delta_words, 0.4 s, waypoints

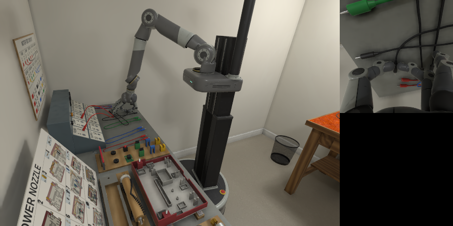R -297 599 1253, -22 97 13, -92 -16 -35, 4, tips 0 -16 158, 30 100 174, 0 11 160, -30 100 174. Base. Camera 609, 3 43 90, 100 -6 0

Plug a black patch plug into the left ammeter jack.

R down 3 near 1 tipaway 11 cw 2 tipleft 4 close 4t500505497i500498501m500494497r500499501 B500500500
